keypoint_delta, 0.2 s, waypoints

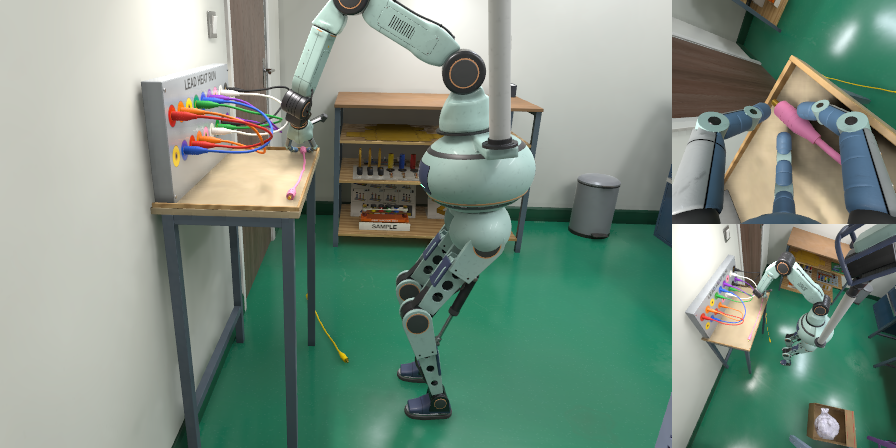R -114 396 1787, 2 68 73, -3 73 -68, 33, tips 0 -25 147, 22 12 147, -21 12 147. Base. Camera 1245, 1 36 93, 100 -1 0

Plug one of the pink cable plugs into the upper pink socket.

R503502500500500500500500500t500500500i499501500m500500500
